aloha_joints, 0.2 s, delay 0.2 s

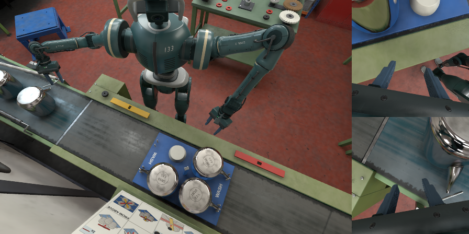R joints -41 45 72 89 -102 98 114, 187 -645 90, 36 17 -92, 43 -90 1, 50. L joints -22 133 -24 133 122 -6 -32, 325 330 88, 27 -28 -92, -70 -71 1, 62. Torso joints 500. Base. Camera 717 193 965, -43 -7 -90, -17 98 1
[-0.387, 2.319, -0.414, 2.314, 2.137, -0.109, -0.560, 0.56, -0.716, 0.787, 1.259, 1.560, -1.778, 1.718, 1.993, 0.45, 0.500, 0.000, 0.000, 0.000]

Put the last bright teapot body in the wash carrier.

[-0.388, 2.318, -0.413, 2.313, 2.138, -0.110, -0.560, 0.56, -0.654, 1.032, 1.209, 1.062, -1.788, 1.641, 1.848, 0.45, 0.500, 0.000, 0.000, 0.000]
